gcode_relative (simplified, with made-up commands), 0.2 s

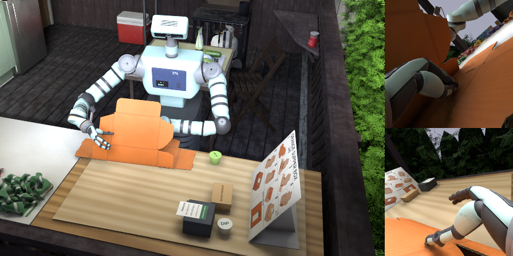R 574 -176 120, -16 91 -39, 98 18 1, 81, tips 17 -8 102, 18 89 104, 3 90 105. L 463 -120 23, 38 -53 -75, -56 52 -65, 0, tips 13 -38 103, 19 -42 106, 4 -41 106. Base. Camera 2054 420 1263, -82 -12 -56, -17 99 4

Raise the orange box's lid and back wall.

T1 G91 G1 X-23.0 Y2.6 Z-17.2 A-1.4 B-0.2 C2.1 S80.6
T1 M100 (thumb) 0.2 0.9 -0.5
